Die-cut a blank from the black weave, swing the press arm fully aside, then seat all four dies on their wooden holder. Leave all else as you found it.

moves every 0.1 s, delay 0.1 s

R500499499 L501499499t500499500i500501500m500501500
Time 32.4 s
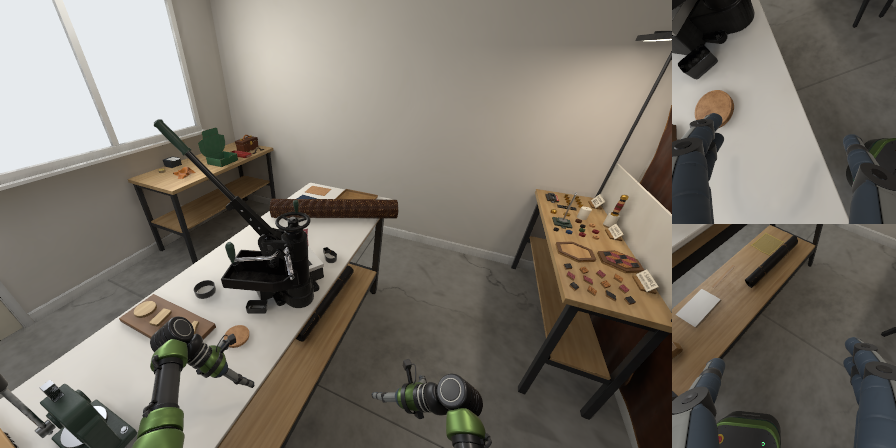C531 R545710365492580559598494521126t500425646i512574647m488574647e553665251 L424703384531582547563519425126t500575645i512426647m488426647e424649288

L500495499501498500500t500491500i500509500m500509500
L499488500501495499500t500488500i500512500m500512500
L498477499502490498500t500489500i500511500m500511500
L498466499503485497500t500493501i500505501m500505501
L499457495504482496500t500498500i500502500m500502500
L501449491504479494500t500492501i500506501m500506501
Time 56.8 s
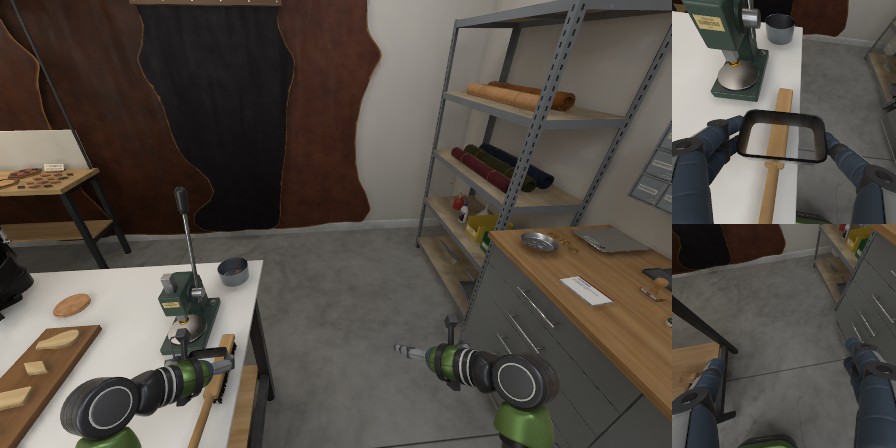C531 R553645353501570572600500498126t500425646i512574647m488574647e554665252 L427646348492569571599500511078t500546645i512452647m488451646e438665246

B499519500
B499525500
B499531500
B498537499
B498543499
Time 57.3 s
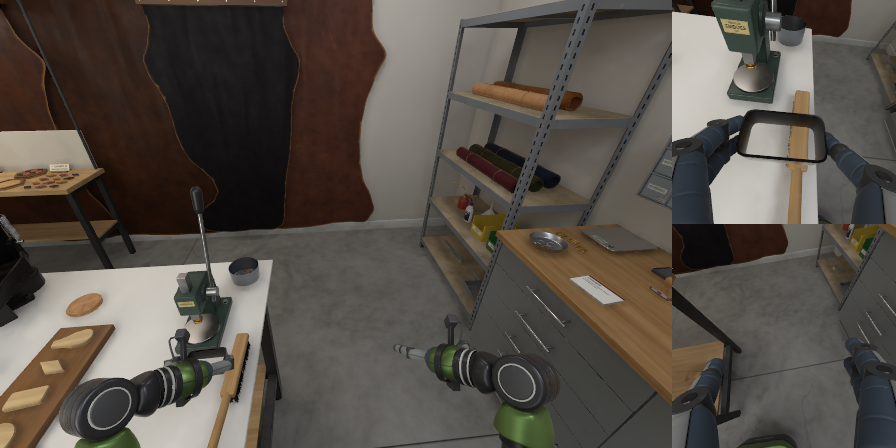C531 R553645353501570572600500498126t500425646i512574647m488574647e555665252 L427646348491569571599501511078t500546645i512452647m488451646e439665246

B498548500
B498553500
B497557500
B497561500
B497565500
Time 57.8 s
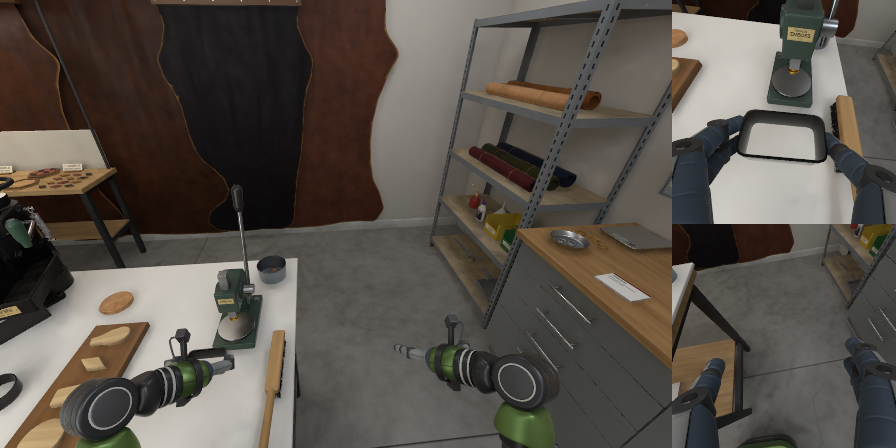C531 R553645353501570572600500498126t500425646i512574647m488574647e556665251 L427646348491569571599501511078t500546645i512452647m488451646e441665246

B497569500
B497571500
B497573500
B497575499
B497576499
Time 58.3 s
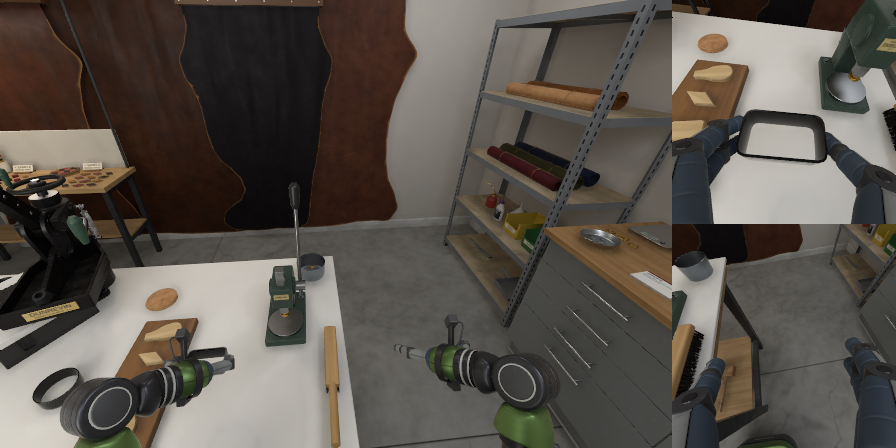C531 R553645353501570572600500498126t500425646i512574647m488574647e557665252 L427646348492569571599500511078t500546645i512452647m488451646e442665246

B497577500
B496577500
B496576500
B497574500
B497572500
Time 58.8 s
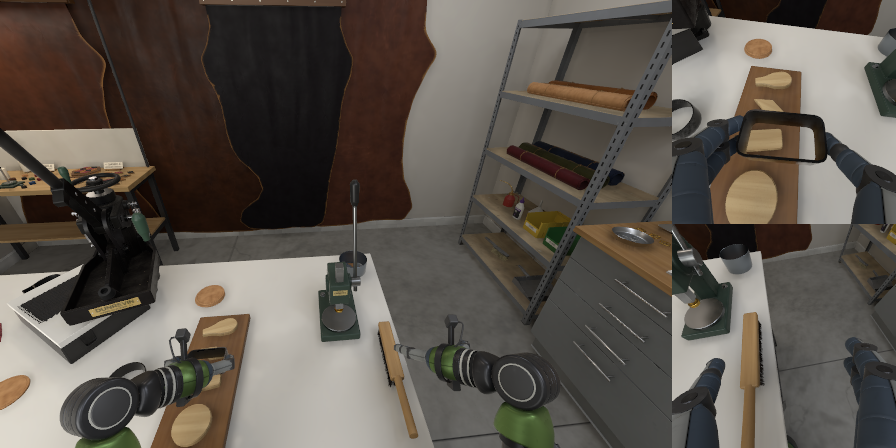C531 R553645353502570572600500498126t500425646i512574647m488574647e558665252 L427646348492569571599500511078t500546645i512452647m488451646e442665247

B497570499
B497567499
B498564500
B497560500
B497556500
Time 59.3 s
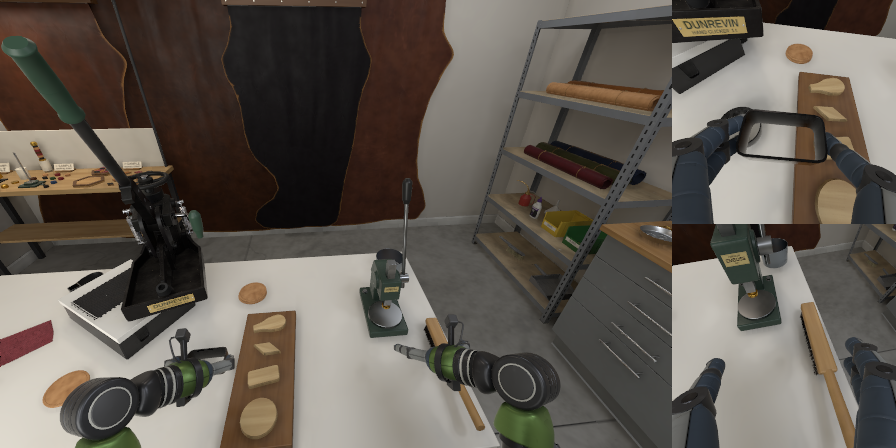C531 R553645353502570572600500498126t500425646i512574647m488574647e557665252 L427646348492569571599500511078t500546645i512452647m488451646e441665247

B498551500
B498546500
B498540500
B498534500
B499528500
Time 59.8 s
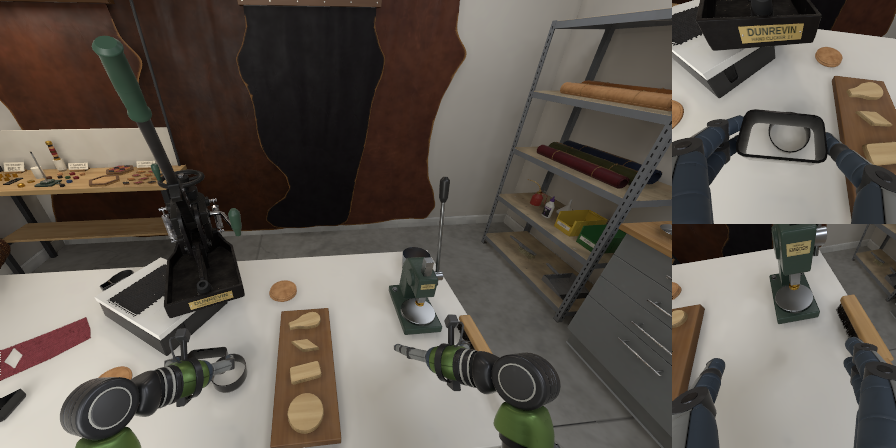C531 R554645353502570572600500498126t500425646i512574647m488574647e556665251 L428646348492570571599500511078t500546645i512452647m488451646e441665246

B499522500
B500516500
B500509500
hold
hold
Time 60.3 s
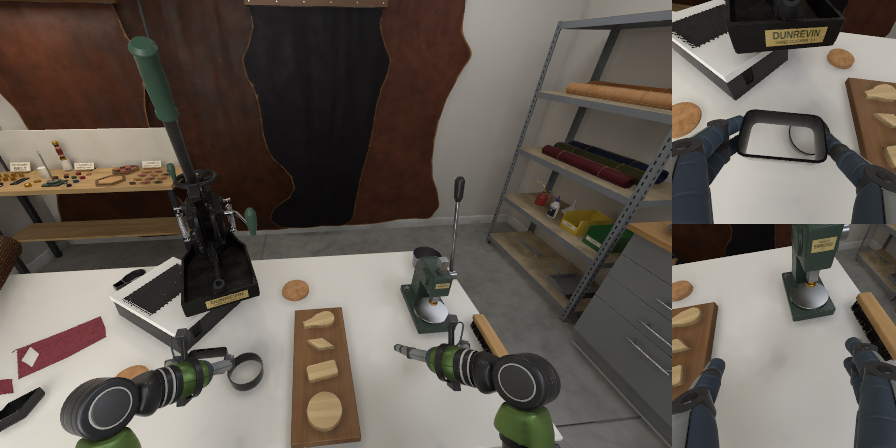C531 R554645353502570572600500498126t500425646i512574647m488574647e555665251 L428646348492570571599500511078t500546645i512452647m488451646e439665246

hold
hold
hold
hold
B500501500
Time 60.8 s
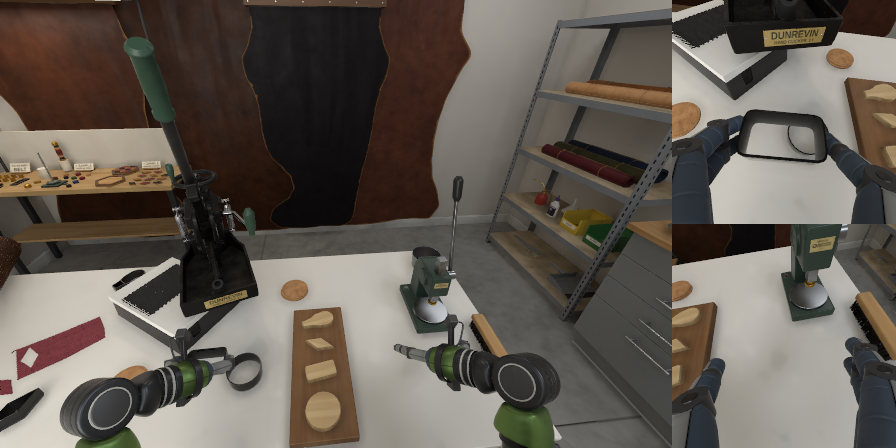C531 R553645353501570572600500498126t500425646i512574647m488574647e553665251 L427646348492569571599500511078t500546645i512452647m488451646e438665246

B500507501
B499516503
B499526505
B499535507
B499543509
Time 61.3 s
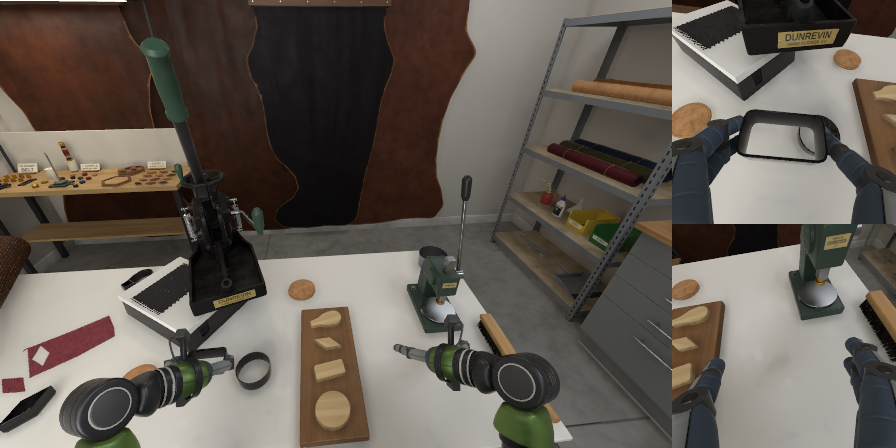C531 R552646353501570572600500498126t500425646i512574647m488574647e554665251 L426646348491569571599501511078t500546645i512452647m488452646e438665246

B498551511
B497557512
B497563513
B497567514
B497570514
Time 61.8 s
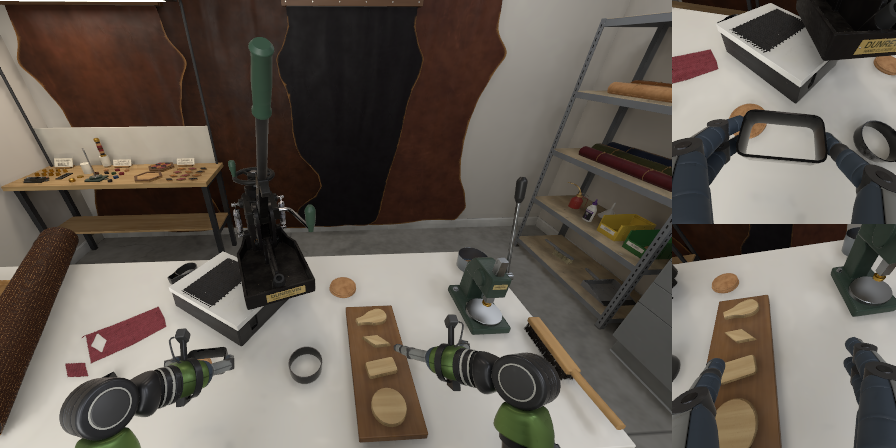C531 R553645353501570572600500498126t500425646i512574647m488574647e556665251 L427646348491569571599501511078t500546645i512452647m488451646e441665247

B497572515
Lt500471496i500526496m500526497 B497573515
B497572515
B497570514
B497566514
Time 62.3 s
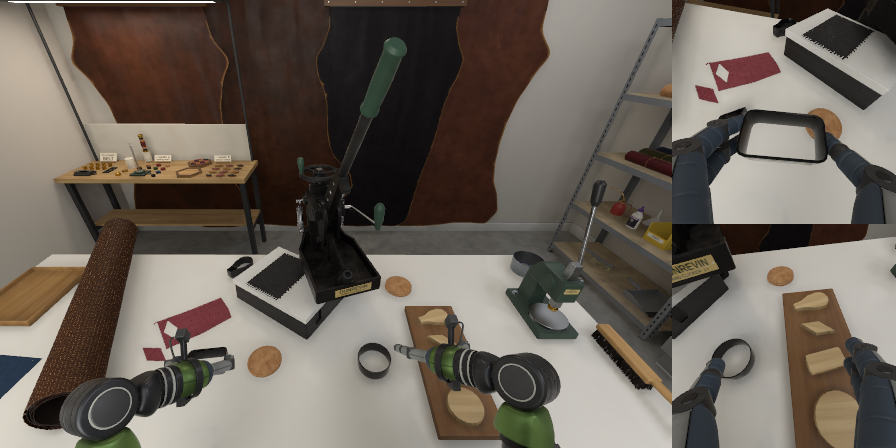C531 R553645353502570572600500498126t500425646i512574647m488574647e558665251 L427646348492570571599500511078t500547645i512452646m488452646e442665247

B497562513
B498556511
B498549510
B498541508
B499533507
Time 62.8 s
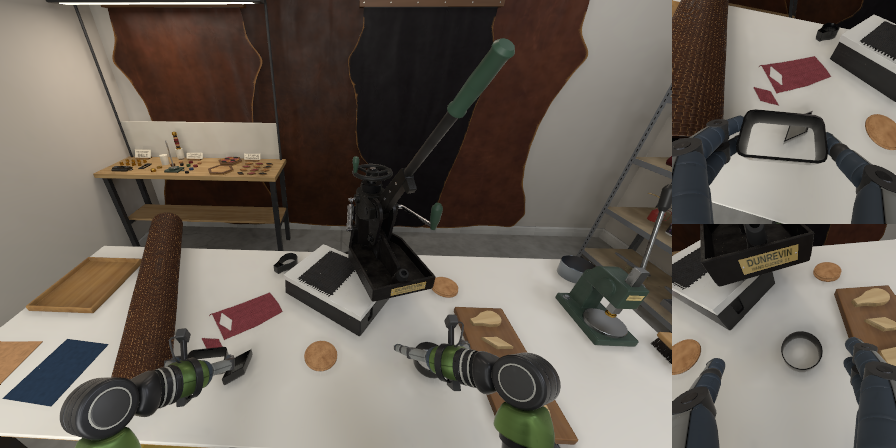C531 R554645353502570572600500498126t500425646i512574647m488574647e557665251 L428646348492570571599500511078t500547645i512452646m488452646e441665247

B500524505
B500514503
hold
hold
hold
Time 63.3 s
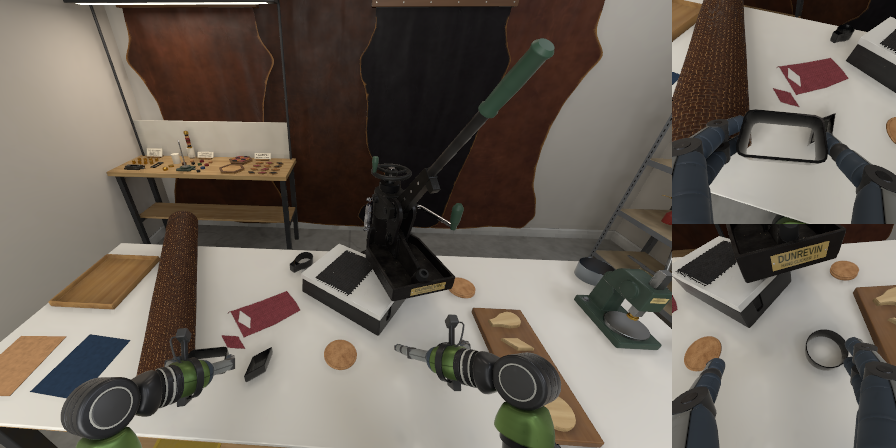C531 R554645353502570572600500498126t500425646i512574647m488574647e555665251 L428646348492570571599500511078t500547645i512452646m488452646e439665246

hold
hold
R500489501503500500500t500501500i500499500m500499500 L505499507
R504477503506499501500t500510500i500490500m500490500 L514499516500499500500
R509461507510499503500t500512500i500488500m500488500 L527498528501498500500
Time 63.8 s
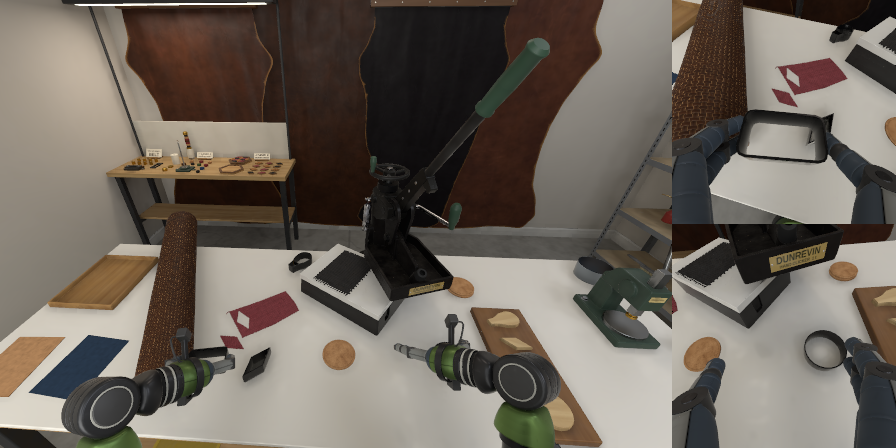C531 R554643354501568573600500498126t500428646i512571647m488571647e554665253 L429646350492570571599500512078t500547645i512452646m488452646e438665248

R512449510513498504500t500511499i500489499m500489499 L536498538
R513439512516498504500t500503500i500501500m500501500 L543498545501497500500
R513433512518497504500t500508501i500494501m500494501 L546498550501497500500
R513431512519497504500t500503500i500496500m500496500 L548498552501497500500
R513429511520497504500t500503499i500497499m500497499 L549498553501497500500
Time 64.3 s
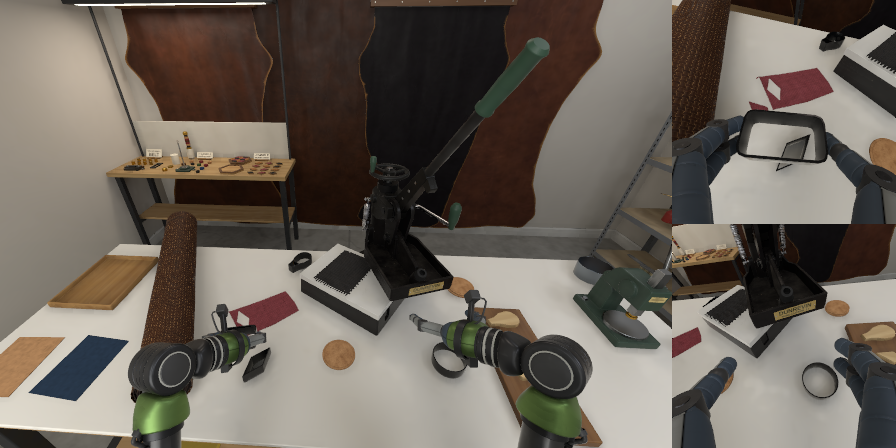C531 R557623358496554584600505501103t500440646i512560647m488560647e558663262 L442646365489569571599501515078t500547645i512452646m488452646e438664256

R512429510520497504500t500499499i500502499m500502499 L549498553501497500500
R512428508520497504500t500511501i500493501m500493501 L549498552501497500500
R511428505520497503500t500501500i500499500m500499500 L549497552501497500500
R510428503520497503500t500507501i500494501m500494501 L549497553501497500500
R509428502521496502500t500495499i500502499m500502499 L549497553502497500500
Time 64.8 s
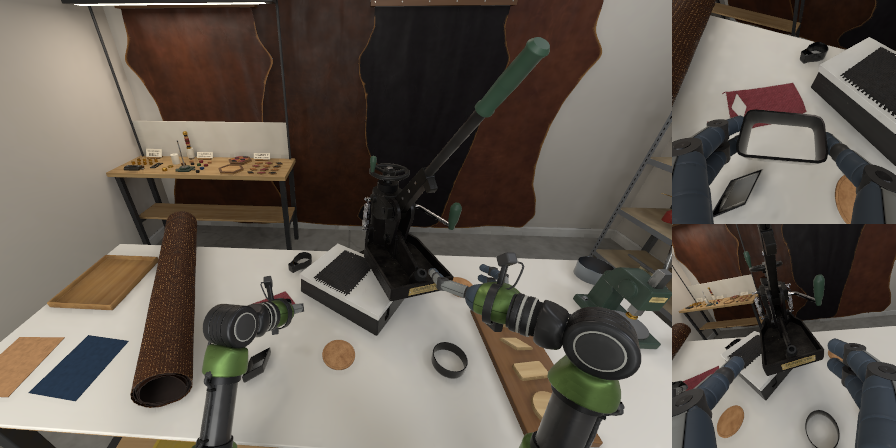C531 R562595362491530595599509507093t500446646i512556647m488556647e567658276 L461645385485569571598501519078t500547645i512452646m488452646e444659271

R508427501521496502500 L548498553502497499500
R507427499521496502500 L548498553502497499500
R507427498521496502500i500501500m500501500 L548498553501497499500
R507427497521496502500 L548498553501497500500
R507427497521495502500 L548497553501497500500
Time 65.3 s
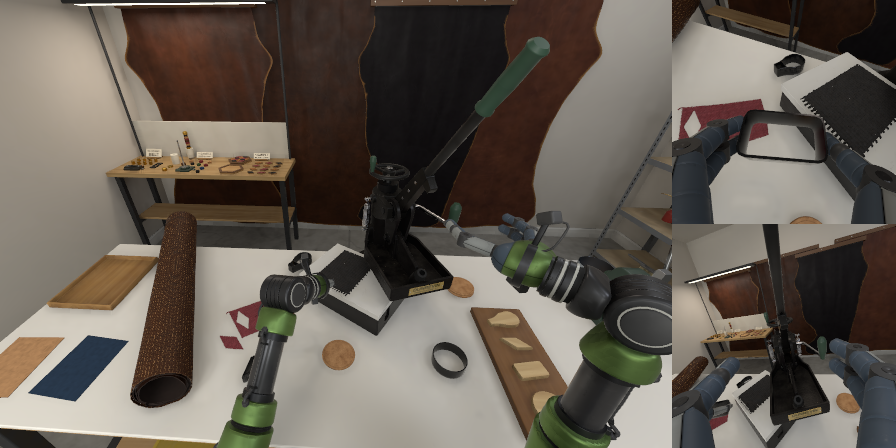C531 R565566363485503599599508515098t500442645i512557647m488557647e578649288 L481645406482568571597500524078t500547645i512452646m488452646e453650287

R507427497520495501500 L547497553501497500500
R507428498520495501500 L547497552501497500500
R507427498520495500500 L544500550501497500500
R508428499519495500500 L540504545501497500500
R508430498518495500500 L528514532
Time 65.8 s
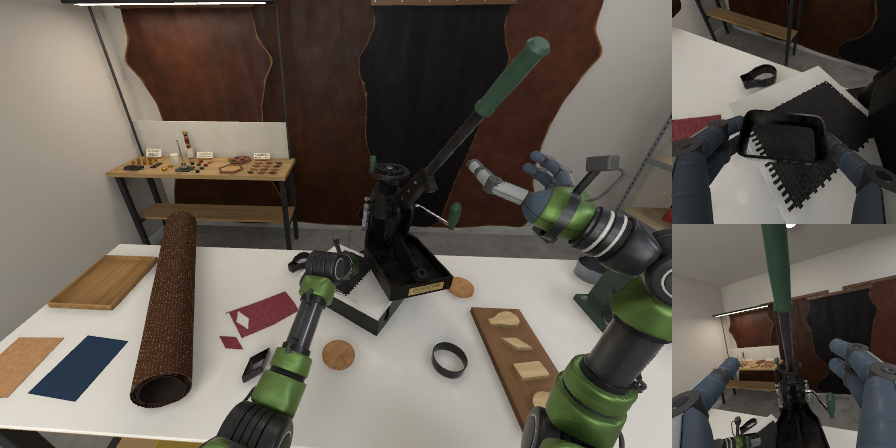C531 R568537362478476595597504523098t500442645i512557647m488557647e588637299 L500645427479567571596501528078t500547645i512452646m488452646e464635303

R507435498516496500500 L516523518
R505445497514496500500 L505526506
R503458497511497500500 L500523501
R501473498 L498515499
hold
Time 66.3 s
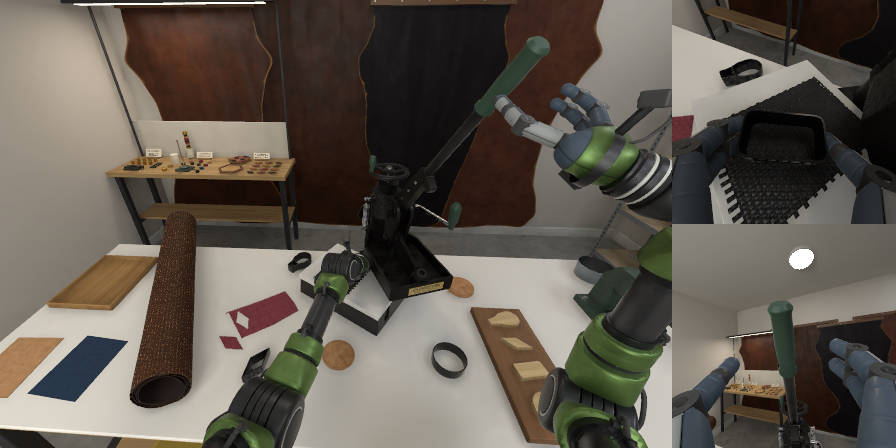C531 R571514362473459587596498529098t500442645i512557647m488557647e596622307 L506653433478567571595500530078t500547645i512452646m488452646e469626309

hold
hold
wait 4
R498499498 L499500498
R497499498
hold
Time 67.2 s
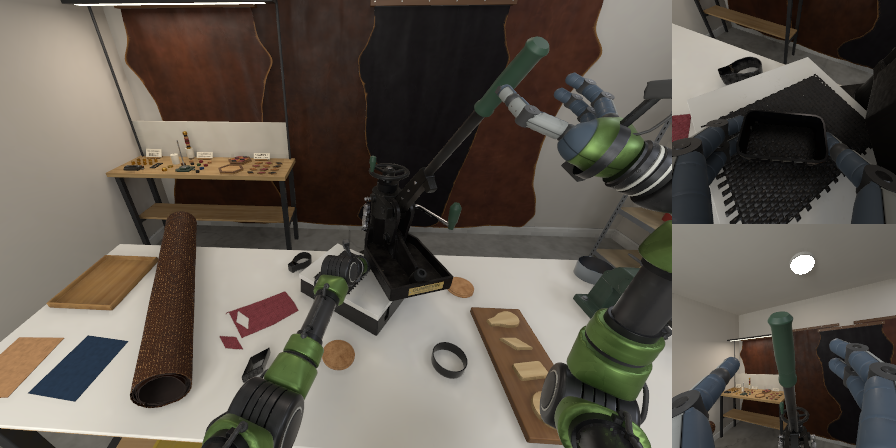C531 R571512362473457586596498529098t500442645i512557647m488557647e596620308 L506654434478567571596500530078t500547645i512452646m488452646e469626309

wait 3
Lt500485499i500513499m500513499
L499498498t500501500i500500501m500500501
L500489497t500501500i500499500m500499500
L501478493t500502500i500497500m500497500
L499465486t500503500i500497500m500497500
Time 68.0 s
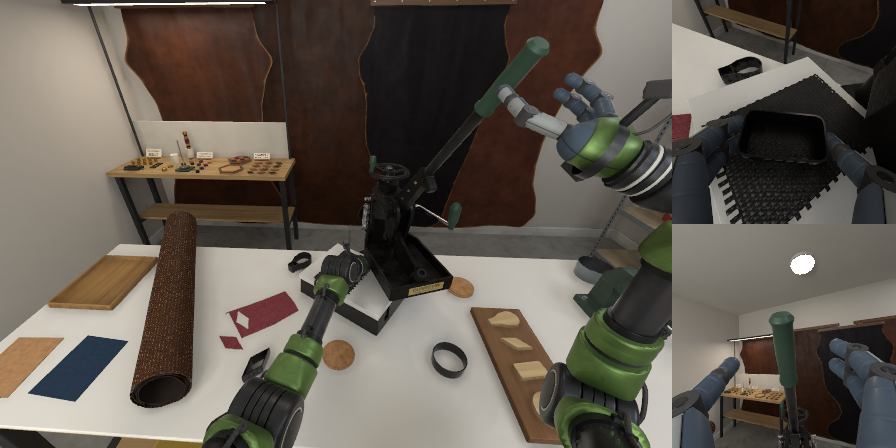C531 R571512362473457586596498529098t500442645i512557647m488557647e596620308 L506654433478567571596500530082t500549645i512450646m488450646e469627308

L493458477t500508500i500493500m500493500
L476461469t500510500i500493500m500492500
L457467465t500507500m500495500
L442472464
L435475464
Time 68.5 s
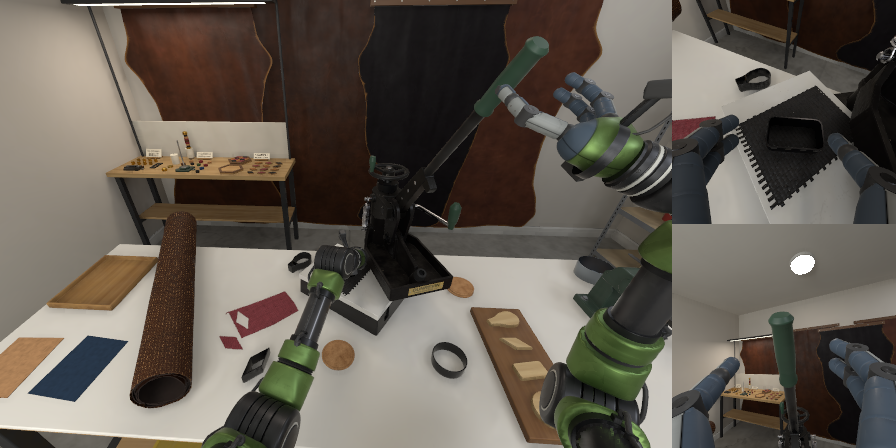C531 R571512362473457586596498529098t500442645i512557647m488557647e596620308 L501641425478567571596500529099t500558645i512443646m488442646e466633304

L434476464
L433476464499500500500
L433476464
L433475464
L433476464499499500500
